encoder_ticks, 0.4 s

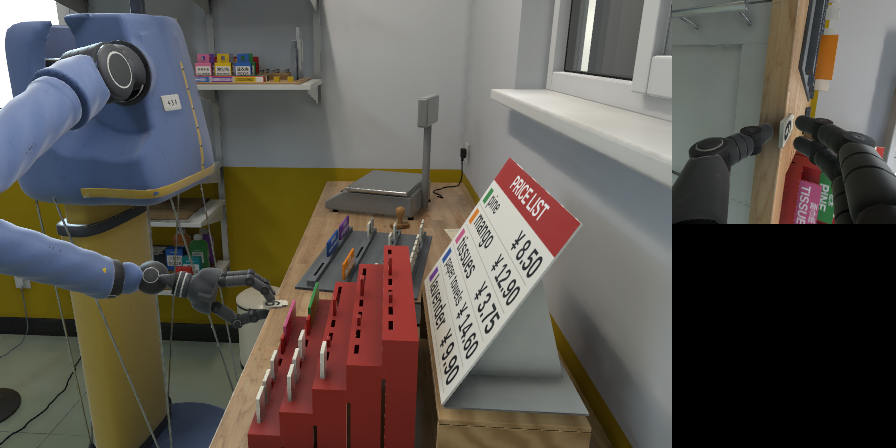R joints 12 73 -90 133 58 -15 32, 485 -292 6, 90 31 -30, 27 11 96, 27, tips 0 -26 177, 15 24 178, -15 24 178. Torso joints 833. Base. Camera 950 -1421 586, -23 92 -30, 97 24 -1
2184,2881,1026,3564,2709,1877,2415,27,0,-26,177,15,24,178,-15,24,178,833,0,0,2048

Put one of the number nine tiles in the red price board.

2187,2886,1026,3567,2701,1872,2419,18,0,-21,177,15,19,178,-15,20,178,833,0,0,2048
